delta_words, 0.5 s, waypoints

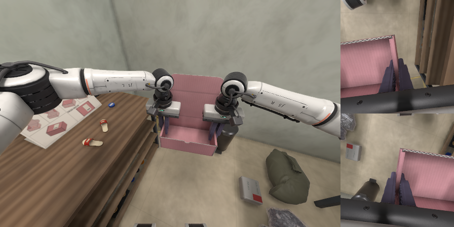R 188 423 299, 1 100 0, -98 1 19, 8. L -27 430 342, 0 100 1, -98 0 19, 8. Base. Head 0 43. Camera 1206, 0 68 73, 100 0 0

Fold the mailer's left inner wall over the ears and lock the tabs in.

R left 1 tipaway 0 close 2 L right 0 tipnear 1 close 1 B500500423 E501500
